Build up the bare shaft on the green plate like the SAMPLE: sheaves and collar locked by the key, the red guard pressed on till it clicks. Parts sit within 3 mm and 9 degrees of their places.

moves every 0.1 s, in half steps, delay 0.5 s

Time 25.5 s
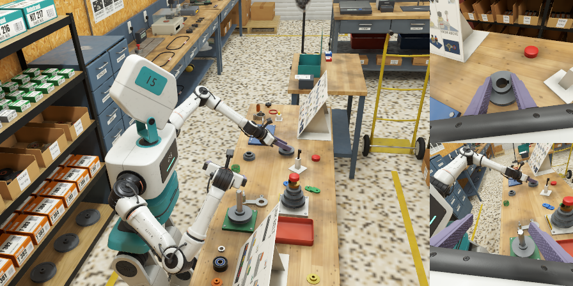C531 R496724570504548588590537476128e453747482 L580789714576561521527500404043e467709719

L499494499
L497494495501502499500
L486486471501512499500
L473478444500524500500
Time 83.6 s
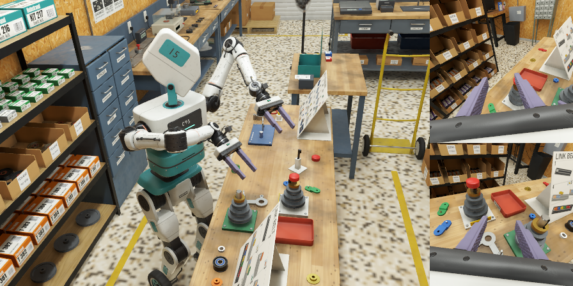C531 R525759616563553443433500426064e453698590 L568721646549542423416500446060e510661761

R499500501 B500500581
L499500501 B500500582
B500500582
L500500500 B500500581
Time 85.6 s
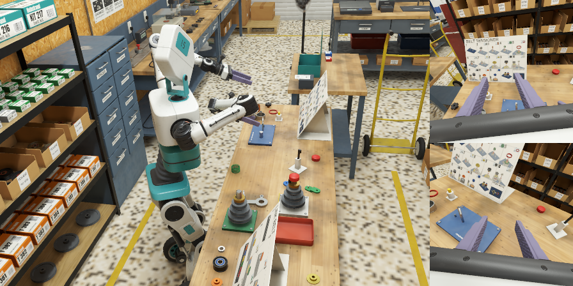C531 R539759735581553523527500404064e524698659 L536721787591542501501500400060e409661798

hold
hold
R509500490498488506494
R521502479495476512485
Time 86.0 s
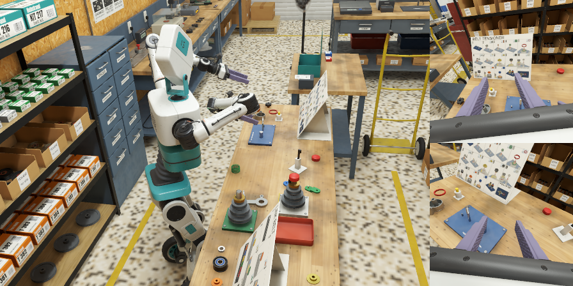C531 R538759738581553526531500405064e525698663 L533721790591542504505500400060e404660797

R531502468494466516500
R533504463491460519477
R534502458488456519500
R536502454486454519493
R534502453484454518500e480494384
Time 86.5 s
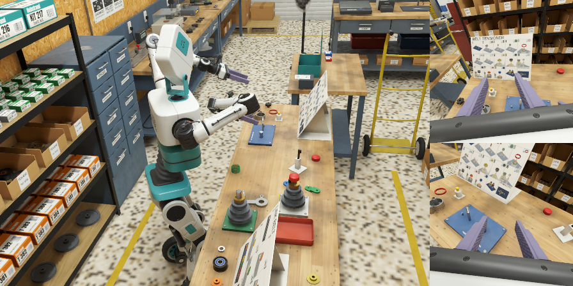C531 R539759737577556530536500407064e528697654 L533721790591542504505500400060e405660797

R536502454483454517500
R537500453480452514500
R537500450481452512500
R537500450481454510500
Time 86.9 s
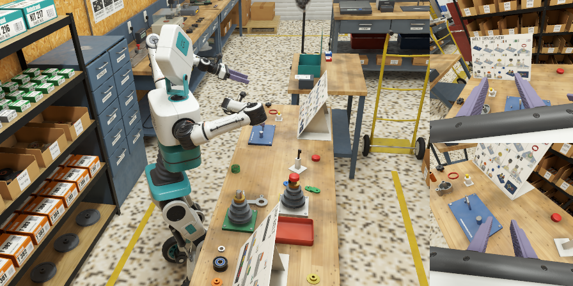C531 R547760728557568546563500422034e529697623 L533721790591542504504500400060e405660797

R535502448479454508497
R535502448475452507497
R537500447475452504500
R538500445476452503500
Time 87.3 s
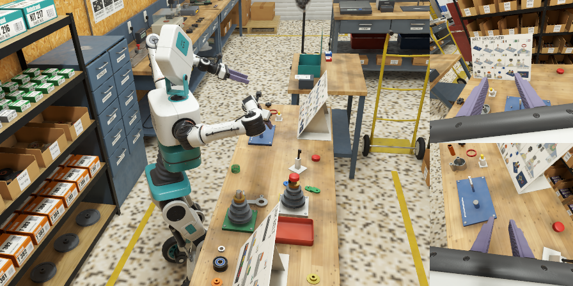C531 R554760719534579551583500445034e526697610 L533721790591542504504500400060e405660797

R539502444476452500497
R541500445476454497500
R542500444476454494500
R545500444477454493500
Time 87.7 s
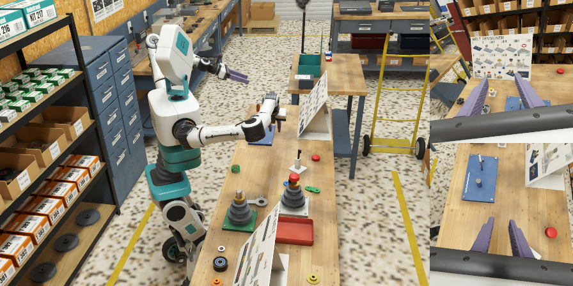C531 R564760706508589544598500482034e527701608 L533721790591542504505500400060e405660797

R546500442477454493500
R548500443477454490500
R546502445477454487500
R545516449481458486500
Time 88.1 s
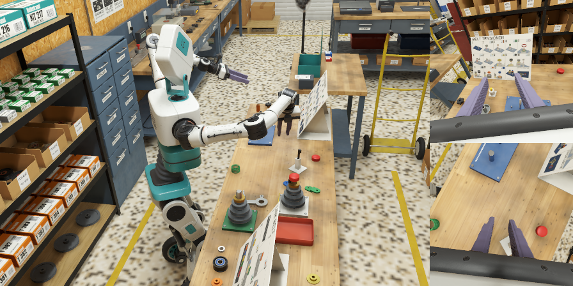C531 R572760693495596529599500517031e529702617 L533721790591542504505500400060e405660797

R540534458485464487500
R524548473491478492500
R511546491
R501530499
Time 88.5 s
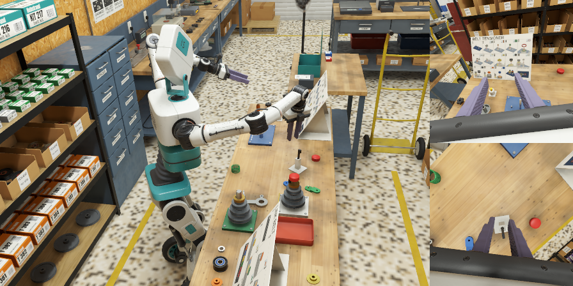C531 R581760682493599512589500546031e531701624 L533721790591542504505500400060e405660797

hold
hold
hold
R501510499
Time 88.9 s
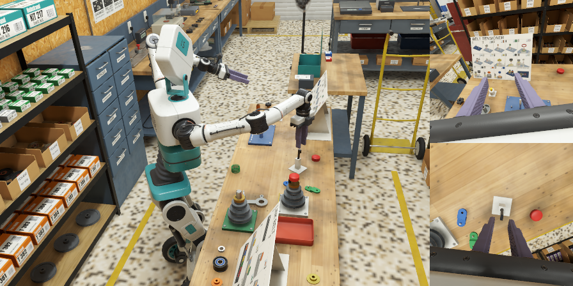C531 R589767673500600500573500568031e532705625 L533721790591542504505500400060e405660797

R503522500e501504501
R503522500e502502504
R500514500
R500508500
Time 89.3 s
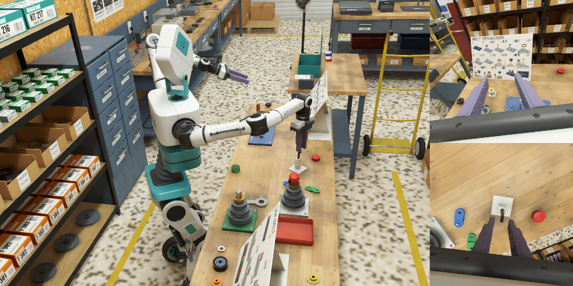C531 R589770673500600500574500568031e532705625 L533721790591542504505500400060e405660797

hold
R500500500
R499500501500500500469
hold
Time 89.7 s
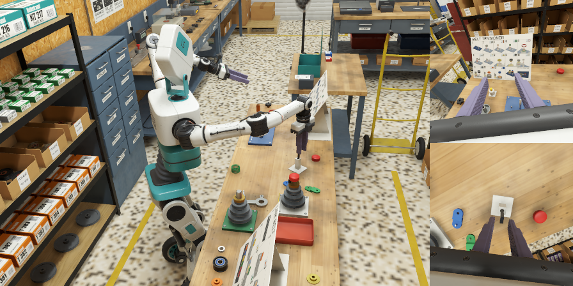C531 R590774673500600500574500568031e532706625 L533721790591542504505500400060e405660796

hold
hold
hold
hold
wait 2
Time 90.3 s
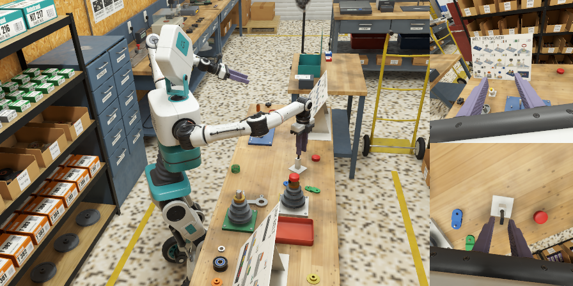C531 R590774673500600500574500568031e532706625 L533721790591542504505500400060e405660796

R500496500
R500482500
R500466500
R500456500
R500454500
R500456500
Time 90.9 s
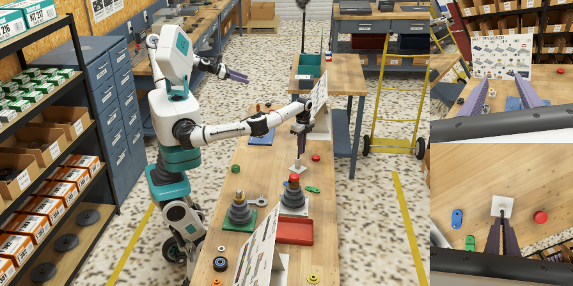C531 R590774673500600500574500568007e532706625 L533721790591542504505500400060e405660796

R500456500
R500460500
R500468500
R500480500
